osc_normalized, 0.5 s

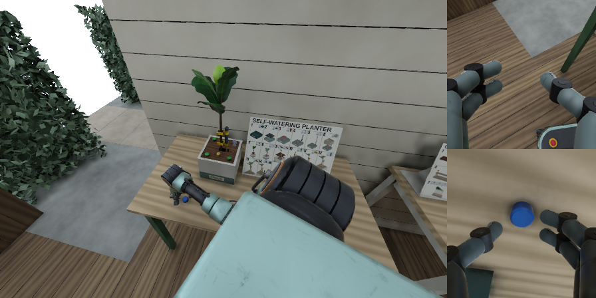R 512 -313 848, 10 -14 -99, 80 60 0, 40, tips 0 -30 145, 12 28 147, -12 28 147. L 307 243 955, 78 -6 -63, -17 -98 -11, 42, tips 0 30 146, 12 -29 147, -12 -29 146. Base. Head -56 43. Camera 97 -68 1601, 41 -60 -69, -83 -56 0

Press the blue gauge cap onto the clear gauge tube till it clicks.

[0.011, -0.022, -0.180, -0.003, -0.015, -0.001, 0.36, 0.000, 0.000, 0.000, 0.000, 0.000, 0.000, 0.000, 0.000, 0.000, 0.000, 0.000, 0.000, 0.000, 0.000, 0.000, 0.33, 0.000, 0.000, 0.000, 0.000, 0.000, 0.000, 0.000, 0.000, 0.000, 0.000, 0.000, 0.000, 0.000, 0.000]
